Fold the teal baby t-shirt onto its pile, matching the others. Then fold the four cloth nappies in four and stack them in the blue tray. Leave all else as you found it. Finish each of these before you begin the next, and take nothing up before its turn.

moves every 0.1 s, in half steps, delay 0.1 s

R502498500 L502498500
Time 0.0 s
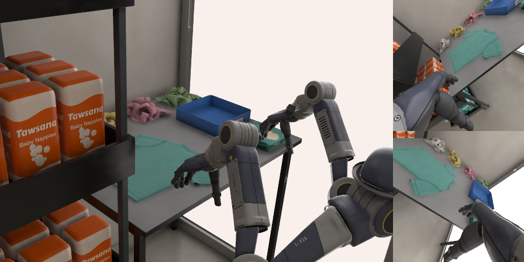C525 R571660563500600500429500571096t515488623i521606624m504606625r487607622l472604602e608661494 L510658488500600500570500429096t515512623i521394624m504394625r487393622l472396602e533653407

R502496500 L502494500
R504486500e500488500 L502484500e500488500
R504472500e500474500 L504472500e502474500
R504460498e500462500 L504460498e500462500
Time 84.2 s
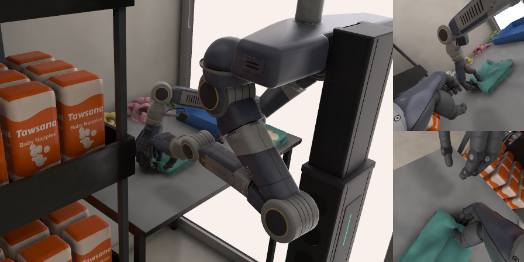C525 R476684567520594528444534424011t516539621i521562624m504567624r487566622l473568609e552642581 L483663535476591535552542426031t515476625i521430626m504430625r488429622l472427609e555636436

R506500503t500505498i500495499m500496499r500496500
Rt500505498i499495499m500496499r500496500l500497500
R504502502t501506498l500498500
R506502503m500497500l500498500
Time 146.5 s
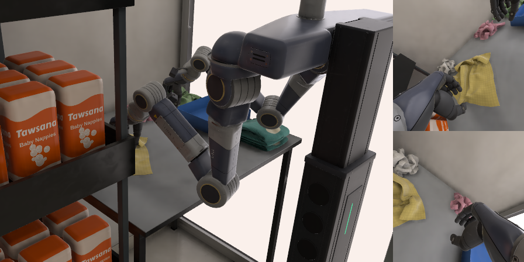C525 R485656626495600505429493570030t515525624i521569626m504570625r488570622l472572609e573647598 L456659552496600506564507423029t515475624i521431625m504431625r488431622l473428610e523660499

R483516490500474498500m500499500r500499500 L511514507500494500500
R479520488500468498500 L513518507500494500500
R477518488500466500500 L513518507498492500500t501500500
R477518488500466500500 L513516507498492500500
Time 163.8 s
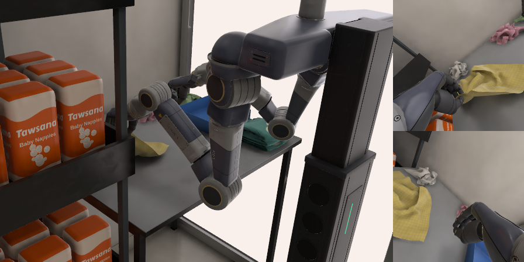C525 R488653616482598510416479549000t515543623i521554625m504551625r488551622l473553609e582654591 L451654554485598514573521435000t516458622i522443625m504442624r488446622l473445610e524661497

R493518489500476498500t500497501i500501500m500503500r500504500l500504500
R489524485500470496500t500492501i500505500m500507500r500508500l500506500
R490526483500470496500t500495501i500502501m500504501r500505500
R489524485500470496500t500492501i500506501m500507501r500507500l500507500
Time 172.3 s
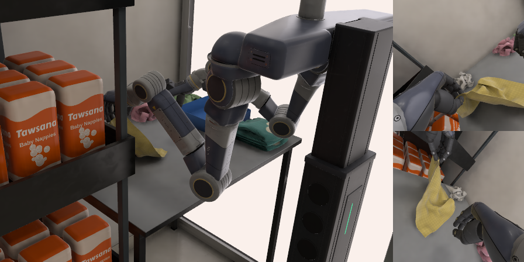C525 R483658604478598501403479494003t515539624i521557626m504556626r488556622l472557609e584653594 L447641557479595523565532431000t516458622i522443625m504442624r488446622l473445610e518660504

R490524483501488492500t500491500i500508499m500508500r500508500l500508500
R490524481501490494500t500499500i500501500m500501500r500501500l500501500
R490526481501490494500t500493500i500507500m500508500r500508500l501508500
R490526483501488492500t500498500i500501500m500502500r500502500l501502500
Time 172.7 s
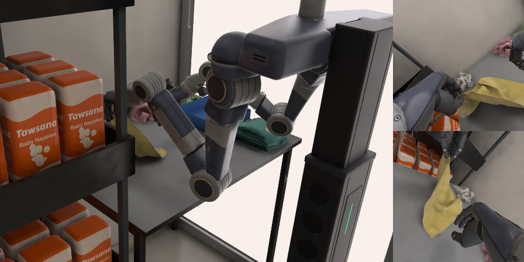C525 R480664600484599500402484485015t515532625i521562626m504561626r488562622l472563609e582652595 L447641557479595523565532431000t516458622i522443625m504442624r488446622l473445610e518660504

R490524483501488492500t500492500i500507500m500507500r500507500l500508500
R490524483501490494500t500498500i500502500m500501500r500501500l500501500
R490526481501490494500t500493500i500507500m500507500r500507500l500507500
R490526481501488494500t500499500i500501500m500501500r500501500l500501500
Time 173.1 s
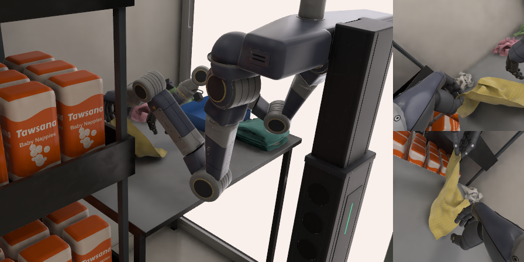C525 R478670596490599500403490477026t515526625i521567625m504567625r488568622l472569609e579651596 L447641557479595523565532431000t516458622i522443625m504442624r488446622l473445610e518660504

R490524483501488492500t500493500i500507500m500507500r500507500l500507500
R490524481501490492500t500499500i500501500m500501500r500501500l500501500
R490526481501490494500t501493500i500507500m500507500r500507500l500507500
R490526483501490494500i500505500
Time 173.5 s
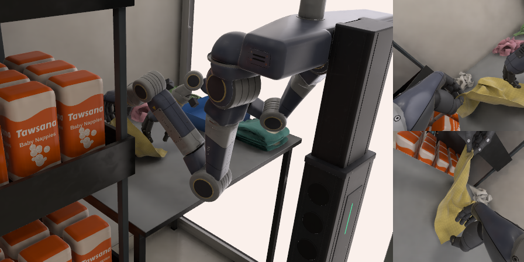C525 R475676592496600500405496469035t514522625i521572625m504572626r488573622l472574609e575649597 L447641557479595523565532431000t516458622i522443625m504442624r488446622l473445610e518660504

R493524489500492496500
R499522494t500498500
R502522498500500500500
R504522500
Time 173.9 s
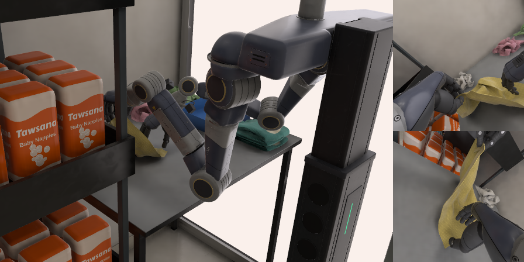C525 R474681590498600500407498464045t515517625i521577625m504577626r488578622l472579609e573648597 L447641557479595523565532431000t516458622i522443625m504442624r488446622l473445610e518660504

R502520500
R502520500
R502514498
Rt500502500i500498500m500498500r500498500l500498500
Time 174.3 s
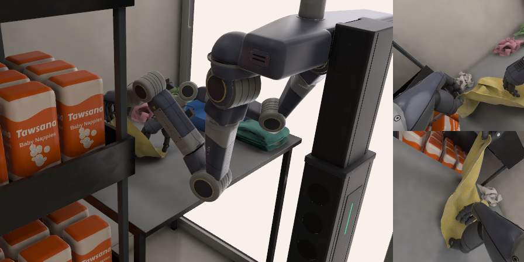C525 R474685590498600500406498465046t515516625i521577625m504577626r488578622l472579609e574649596 L447641557479595523565532431000t516458622i522443625m504442624r488446622l473445610e518660504

Rt500507499i500497499r500494500l500494500
Rt501514498i500494499m500497499
Rt501518497i500492499m500496499r500495500l500496500
Rt501515497i500493499m500496499r500497500l500497500
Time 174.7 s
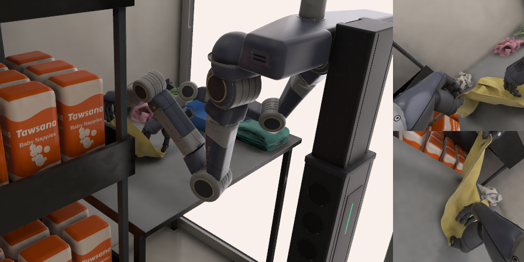C525 R474685590499600500406499465035t515524623i521572625m504574625r488572622l472574609e574649596 L447641557479595523565532431000t516458622i522443625m504442624r488446622l473445610e518660504

Rt501510498i500494499m500495499r500496500l500496500
Rt500502500i500497500m500496500r500496500l500496500
Rt500497502i500500501r500496500l500496500
Rt499495502r500497500l500497500
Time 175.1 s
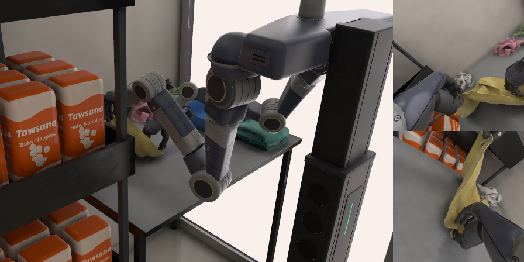C525 R474686590498600500407498465018t516535621i521566624m504569624r488568622l472570609e574649596 L447641557479595523565532431000t516458622i522443625m504442624r488446622l473445610e518660504

R506504501
Rt500494502i500502501m500501501r500501500l500501500
Rt499491502i500504501m500502501r500505500l500505500
Rt499489502r500506500l500506500
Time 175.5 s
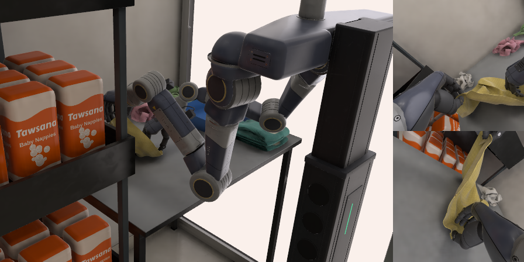C525 R474686590498600500406498465020t516533623i521567625m504569625r488566622l472568609e574649596 L447641557479595523565532431000t516458622i522443625m504442624r488446622l473445610e518660504

Rt500489501i500504500m500502500
R504506500t500489501i500503500
Rt500490501
Rt500491501i500501500
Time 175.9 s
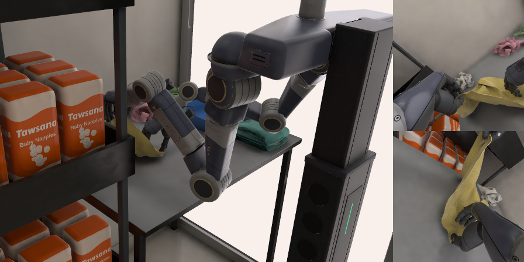C525 R474685590498600500406498465031t515525623i521571625m504571625r488571622l472573609e574649596 L447641557479595523565532431000t516458622i522443625m504442624r488446622l473445610e518660504

Rt500497501r500495500l501496500
Rt501508499i500495499m500498499l501495500
Rt501516497i500491498m500496499
Rt502519496i500490498m500495499
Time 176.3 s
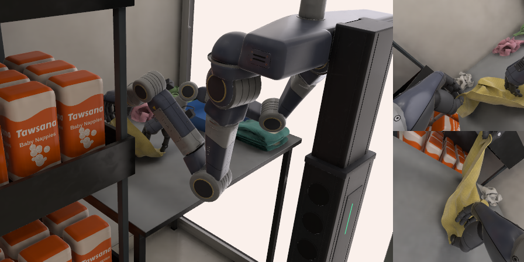C525 R474685590498600500406498465029t515526623i521569625m504570625r488567622l473570609e574649596 L447641557479595523565532431000t516458622i522443625m504442624r488446622l473445610e518660504

Rt501514496m500495499r500498500l500498500
Rt501506499r500497500l500497500
Rt500498502i500499501m500498501r500496500l500496500
Rt499495502i500500501
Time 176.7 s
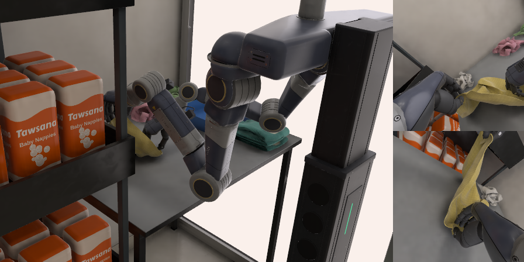C525 R474686590498600500406498465007t516542620i521562623m504565623r488565622l473567609e574649596 L447641557479595523565532431000t516458622i522443625m504442624r488446622l473445610e518660504

Rt499495502i500501501r500497500l500497500
Rt500499500i500499500m500498500r500497500l500497500
Rt500499500
R506504501t500503500i500498500m500498500
Rt501510497i500495499m500497499
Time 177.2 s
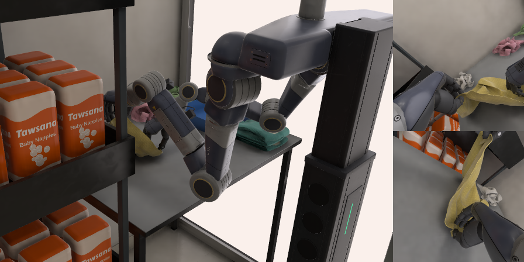C525 R474686590498600500406498465009t516538622i521561624m504563624r488560622l473562609e574649596 L447641557479595523565532431000t516458622i522443625m504442624r488446622l473445610e518660504

Rt501511497i500494499
Rt501509497i500494499m500496500r500498500l500498500
Rm500497500
Rt500507498i499494499m500497500r500497500l500497500
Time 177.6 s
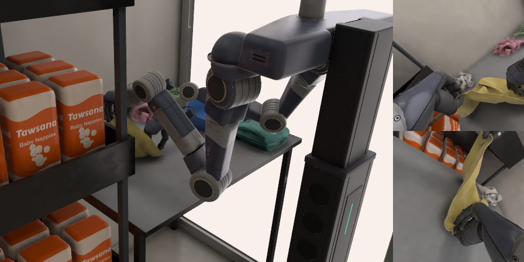C525 R474686590498600500406498465000t516544620i521558624m504560623r488560622l473562609e574649596 L447641557479595523565532431000t516458622i522443625m504442624r488446622l473445610e518660504

Rt501508497i499493498m500497499
Rr500498500l500498500
R506504501t501508497i500492497m500498500r500498500l500498500
hold
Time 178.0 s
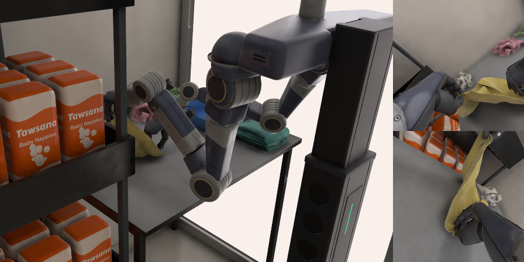C525 R474686590498600499406498465000t515545620i521558624m504556623r488556622l473558609e574649596 L447641557479595523565532431000t516458622i522443625m504442624r488446622l473445610e518660504

hold
Rt502509497m500498500r500499500l500499500
Ri499491498r500499500l500499500
hold
Rt502510496i499490497m501497499r500498500l500498500
Rr500498500
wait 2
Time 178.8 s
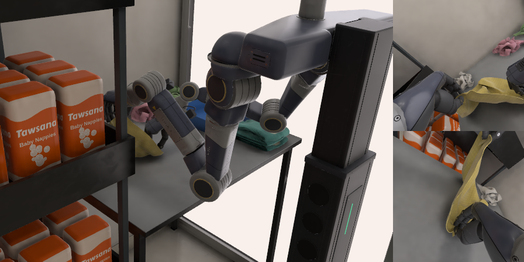C525 R475686591498600499406498465000t515545621i521557625m505554624r488553622l472555609e575650596 L447641557479595523565532431000t516458622i522443625m504442624r488446622l473445610e518660504

R506496503500500500500
R508488505
R507480507500502502500
R505478507498502504500
R506478505
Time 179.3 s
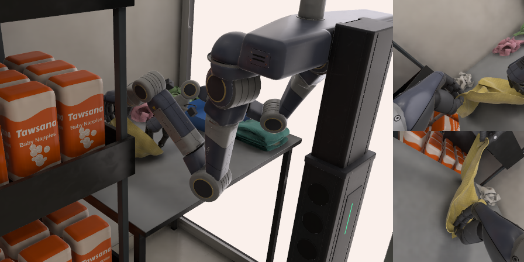C525 R475684592497600499406497465000t515545621i521557625m505554624r488552622l472555609e575650596 L447641557479595523565531431000t516458622i522443625m504442624r488446622l473445610e518660504

R508476505500502504500t502511495
R511466511499510506500
R515456516497518508500
R516450518497522510500
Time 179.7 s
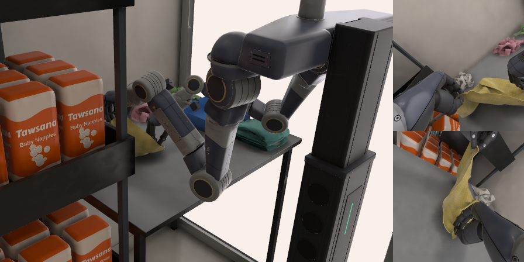C525 R477678593494600498405493469000t515545621i521557625m505554624r488552622l472555609e577650596 L447641557479595523565532431000t516458622i522443625m504442624r488446622l473445610e518660504

R518450518499524512500m500497499l500499500
R518450520499524512500
R514454517497520510500i499490497
R509472509497512506500r500499500
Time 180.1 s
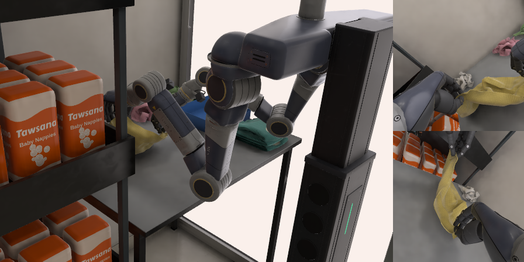C525 R480667598485599498402485486000t515545621i521557625m505554624r488552622l472554609e582653594 L447641557479595523565532431000t516458622i522443625m504442624r488446622l473445610e518660504

R504490502
Rt502512495
Ri500490496
Rm500497499
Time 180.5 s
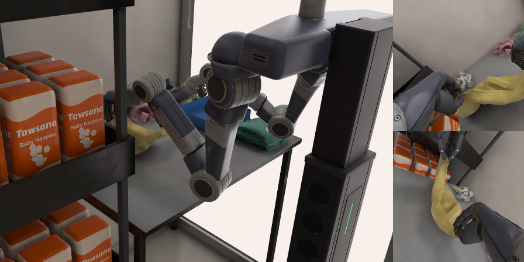C525 R480663599482598498402482491000t515545621i521557625m504554624r488552622l472554609e582653593 L447641557479595523565531431000t516458622i522443625m504442624r488446622l473445610e518660504

hold
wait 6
R504494500502502500500 L502498500
R507474507501510506500 L497488506502502502500
R511452511501518512500 L495480512504504504500
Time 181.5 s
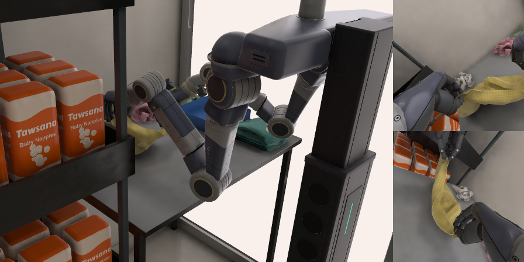C525 R481662599482598499402482493000t516545622i522556625m504554624r488552622l472554609e582653593 L447641557479595523565532431000t516458622i522443625m504442624r488446622l473445610e518660504

R513442515503522514500 L493476513506504505500
R511440515503524514500e504500502 L493476513506504505500
R511440515503524514500 L493474511506504505500
R511440515503522514500 L493474511505504507500
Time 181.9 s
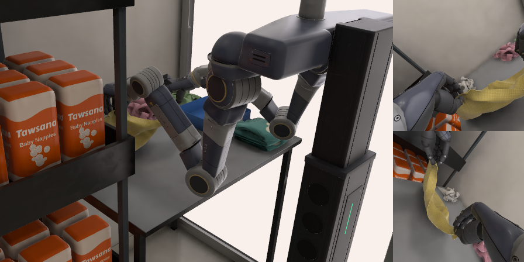C525 R482650603472596504405471509000t516545622i522556625m504554624r488552622l472554609e584654592 L445636560476593527562536430000t516458622i522443625m504442624r488446622l473445610e515658508

R513440513503522514500 L493476513505504507500
R513440513503522514500 L493476513506504505500
R513442515503522514500 L493476513506504505500
R508442517503522514500 L493474513508504505500
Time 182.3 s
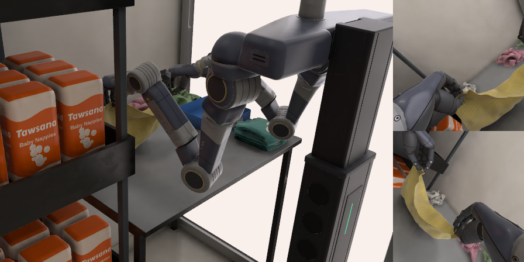C525 R484637607463592511411461524000t516545622i522556625m504554624r488552622l472554609e583654592 L442631563474591532558541430000t516457622i522443625m504442624r488446622l473445610e512657511

R502442518505518515500 L488464515509504507500
R494444520505516513500 L484454515509504507500
R490446523507514511500 L484450517509502507500
R490446523507514511500 L484450517511502507500
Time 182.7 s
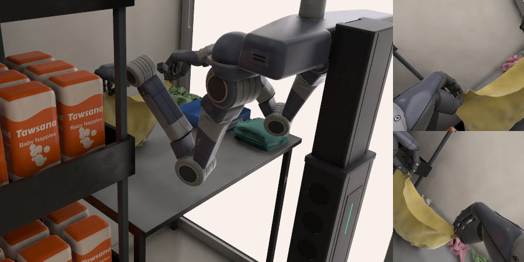C525 R483624612456587519420452534000t516545622i522556625m504554624r488552622l472554609e579652594 L439622567470587538554548431000t516457622i522443625m504442624r488446622l473445610e507655515

R492446523507514513500 L484450517511504509500
R492446521507514513500 L484450517511504509500
R490446521507514511500 L484450517511504509500
R490446523507514511500 L484450517511504507500
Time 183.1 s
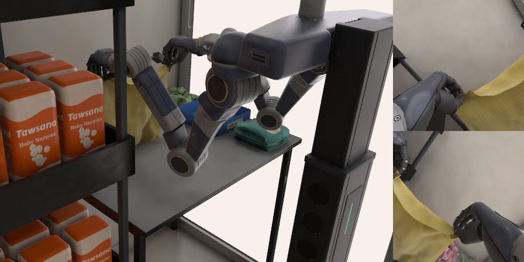C525 R481613617451582529428443540000t516545622i522556625m504554624r488552622l472554609e573648598 L435612571466582546549557434000t516457622i522442625m504442624r488446622l473445610e502651521

R492446523507512513500 L482450516509504507500
R492448519505512513500 L484454515509502507500
R497468512503508506500 L493470509508502505500
hold
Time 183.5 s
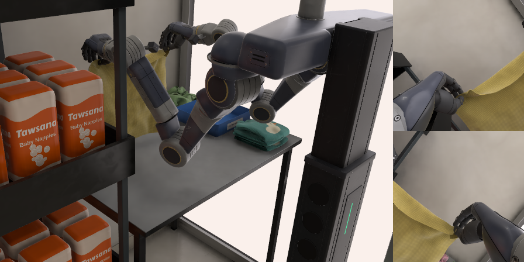C525 R478601622447577536437436544000t516545622i522556625m504554624r488552622l472554609e567643601 L431602575463577552544564437000t516457622i522442625m504442624r488446622l473445610e496646525

hold
R502498498
hold
hold
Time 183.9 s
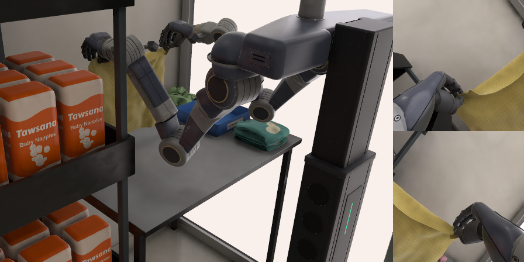C525 R478601622447577537437436544000t516545622i522556625m504554624r488552622l472554609e566643601 L431601575463576553544564437000t516457622i522442625m504442624r488446622l473445610e496646526

hold
R493516511498500498500 L491514509496500500500
R484532525496500496500 L480532520494500497500
R481540526495500493500e510502505 L478540520494500495500
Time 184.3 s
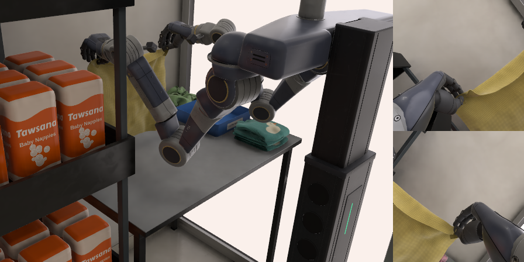C525 R477604624448578536436437544000t516545622i522556625m504554624r488552622l472554609e566643601 L429603577464578552544563436000t516457622i522442625m504442624r488446622l473445610e496646526

R488538517495500493500e510502505 L484538515494500495500
R497536506495500493500 L496536504492500495500
R504536496495500493500 L504534496492500495500
R513536487495500491500 L513534489492500495500
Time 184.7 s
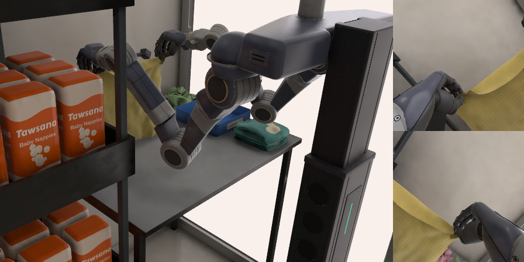C525 R474612627452582533433442547000t516545622i522556625m504554624r488552622l472554609e568644601 L426612579467582548547558433000t516457622i522442625m504442624r488446622l473445610e497647524

R518534482495500491500 L518536484490500495500
R522534480495500491500 L522534478490500495500
R522534478495500493500 L524534476492500495500
R524532476495500493500 L524532476492500495500
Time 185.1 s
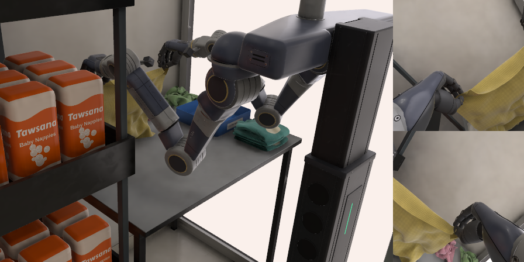C525 R478621624458586530430448549000t516545621i522556625m504554624r488552622l472554609e571647598 L430620575470586542549552430000t516457622i522442625m504442624r488446622l473445610e500650521

R525530474495500493500 L524530476494500495500
R525530474497500494500 L525528474494500495500
R527528472496500496500 L527528474494500495500
R529526471496500496500 L529526473494500497500
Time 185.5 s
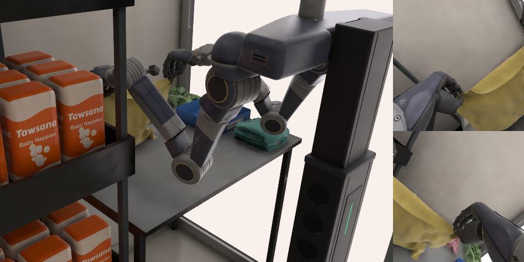C525 R483628618462588527427453550000t516545621i522556625m504554624r488552622l472554609e576651594 L436627570473588538551547428000t516457622i522443625m504442624r488446622l473445610e505654516

R531528471497500494500 L531526471496500498500
R531528471 L531528469496500498500
R529526471498500496500 L529528469496500498500
R529528471496500496500 L529528471494500495500
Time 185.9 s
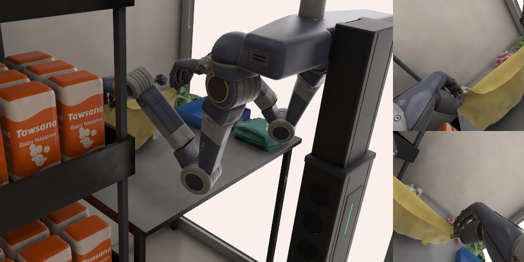C525 R490634612464590525426457551000t516545621i522557625m504554624r488552622l472554609e581655589 L442634564475590536552544426000t516457622i522443625m504442624r488446622l473445610e511658509

R529530471496500496500 L529528471
R529530473496500496500 L529528473496500498500
R529528471496500496500 L529528473496500498500
R529530471496500496500 L527530472494500497500
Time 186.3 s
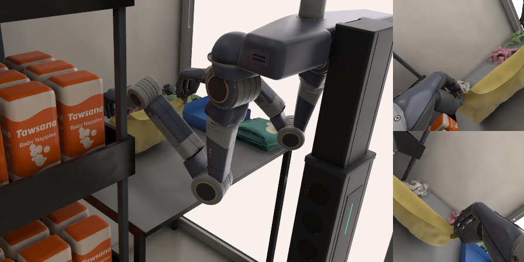C525 R496640606467592523425460552000t516545621i522557625m504554624r488552622l472554609e588658582 L448640558477592533553540425000t516458622i522443625m504442624r488446622l473445610e519660502

R527530472498500496500 L527532472494500495500
R527530472498500496500 L529530473
R527530472496500496500 L529530473496500498500
R529532473496500496500 L527530471494500497500
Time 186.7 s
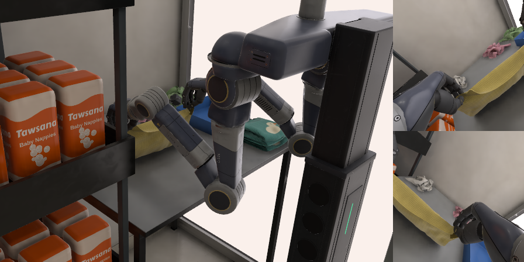C525 R502647600470593521423464553000t516546621i522557625m504554624r488552622l472554609e596660574 L454647552479593530554537424000t516458622i522443625m504442624r488446622l473445610e527661493

R529532473498500496500 L527532472
R527532472498500496500 L527532472496500498500
R527532472 L529532473
R527532474496500498500 L527532472496500498500
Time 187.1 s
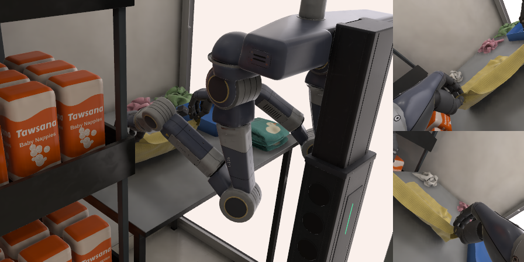C525 R508655594473594519422467554000t516546621i522557625m504554624r488552622l472554609e604661566 L460654546481594527554533423000t516458622i522443625m504442624r488446622l473445610e536660483

R527530474496500496500 L527530474496500498500
R518518484 L516518485
L507506495
hold
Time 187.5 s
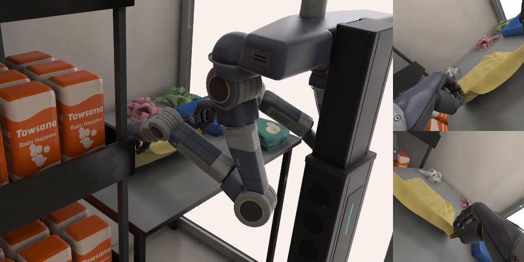C525 R512660589475595518422469554000t516546621i522557625m504554624r488551622l472554609e612660558 L464660542482595525555531422000t516458622i522443625m504442624r488446622l473445610e544657475

hold
hold
hold
R504500496 L504498496
R514502481496502498500 L514500481496498498500e508494485
